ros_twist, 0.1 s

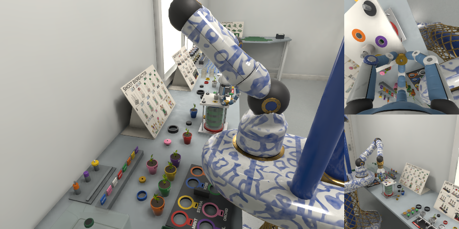R 229 -266 196, 0 -1 -100, -64 77 -1, 21, tips 0 -19 146, 16 9 146, -16 9 146. Base. Camera 60 607 602, 40 -78 -48, -89 -45 -2

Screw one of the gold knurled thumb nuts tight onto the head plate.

twist: {linear: {x: -0.007, y: 0.000, z: 0.000}, angular: {x: 0.02, y: 0.03, z: 0.02}}
gripper: {position: 0.007}
thumb: {thumb_x: 0.000, thumb_y: 0.000, thumb_z: 0.000}
index: {index_x: 0.000, index_y: 0.000, index_z: 0.000}
middle: {middle_x: 0.000, middle_y: 0.000, middle_z: 0.000}
cmd_vel: {linear: {x: 0.000, y: 0.000}, angular: {z: 0.00}}
